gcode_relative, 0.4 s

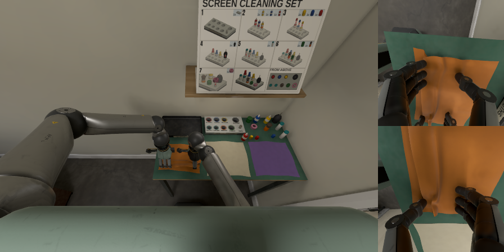R 422 -31 19, -3 0 -100, 100 -1 -3, 57, tips 0 -38 145, 23 37 146, 0 37 146, -23 36 146. L 431 131 20, -4 -1 -100, 100 -1 -4, 57, tips 0 38 145, 23 -37 147, 0 -37 146, -23 -37 146. Base. Head 0 54. Camera 127 1 788, 58 0 -81, 0 -100 0

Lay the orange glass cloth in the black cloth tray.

T1 G91 G1 X0.1 Y-0.4 Z-1.8 A0.0 B-0.1 C0.0 S53.5
T1 M100 (thumb) 0.0 3.1 0.2
T1 M100 (index) 0.0 -3.8 -0.4
T1 M100 (middle) 0.0 -3.8 -0.4
T1 M100 (ring) 0.0 -3.6 -0.6
T2 G91 G1 X-0.2 Y-0.7 Z-2.2 A0.0 B0.0 C0.0 S53.4
T2 M100 (thumb) 0.0 -3.6 -0.1
T2 M100 (index) 0.0 4.4 0.0
T2 M100 (middle) 0.0 3.4 -0.2
T2 M100 (ring) 0.0 3.6 -0.7
